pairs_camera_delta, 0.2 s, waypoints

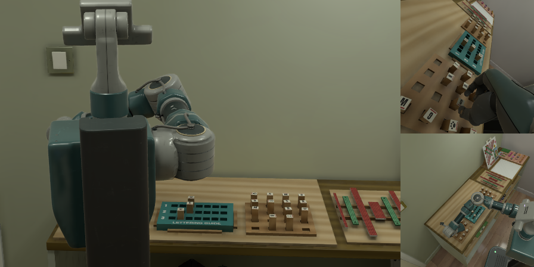R -269 179 1878, 0 95 31, 100 3 -9, 12, tips 15 28 124, 15 66 126, 7 43 73, -10 40 66, -22 39 59. Base. Camera 830, 0 -95 -31

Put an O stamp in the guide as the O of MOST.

position x=+0 y=+25 z=+8 rotation rx=-0.1 ry=-1.4 rz=-0.4 grip=-7 thumb thumb_x=+0 thumb_y=+4 thumb_z=+0 index index_x=+0 index_y=-6 index_z=+0 middle middle_x=+0 middle_y=+0 middle_z=+0 ring ring_x=+0 ring_y=+0 ring_z=+0 little little_x=+0 little_y=+0 little_z=+0 | base forward=+0 left=+0 turn_left=+0.0
